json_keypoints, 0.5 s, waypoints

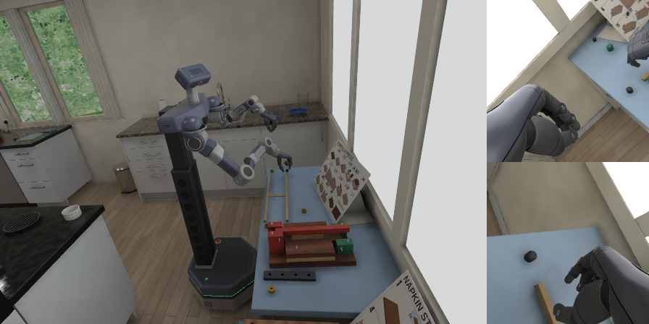R 506 122 63, 14 -11 -98, 82 56 5, 20, tips 15 22 124, 15 71 125, 6 44 75, -10 40 66, -21 39 60. L 414 358 244, 0 0 -100, -98 17 0, 0, tips 15 -41 124, 24 -50 125, 6 -50 125, -10 -41 61, -21 -40 55. Base. Camera 551 -1427 887, -18 88 -43, 98 14 -13
{"right": {"points": [489.3, 136.0, 181.1, 489.2, 111.0, 62.0, 522.1, 133.5, 64.0], "thumb": [14.6, 22.4, 124.5], "index": [14.9, 70.9, 125.1], "middle": [6.0, 44.0, 74.6], "ring": [-9.8, 39.9, 65.9], "little": [-21.5, 39.5, 59.9]}, "left": {"points": [413.8, 358.1, 364.0, 404.3, 359.9, 244.0, 424.0, 356.4, 244.0], "thumb": [15.0, -41.1, 123.8], "index": [23.9, -50.0, 125.4], "middle": [6.3, -50.1, 125.2], "ring": [-10.0, -40.7, 61.1], "little": [-21.2, -40.1, 54.9]}, "base": [0.0, 0.0, 0.000]}

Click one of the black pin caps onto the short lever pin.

{"right": {"points": [488.9, 135.5, 181.3, 489.0, 110.6, 62.2, 521.7, 132.9, 64.2], "thumb": [14.5, 22.5, 124.5], "index": [14.6, 71.0, 125.0], "middle": [5.9, 44.1, 74.7], "ring": [-9.8, 40.3, 65.7], "little": [-21.3, 39.5, 60.0]}, "left": {"points": [413.4, 357.6, 364.3, 403.9, 359.5, 244.3, 423.6, 356.0, 244.3], "thumb": [15.4, -45.9, 122.8], "index": [22.8, -48.5, 125.1], "middle": [5.8, -48.6, 124.6], "ring": [-10.7, -41.0, 61.5], "little": [-21.5, -40.2, 55.2]}, "base": [2.3, 72.4, -0.006]}
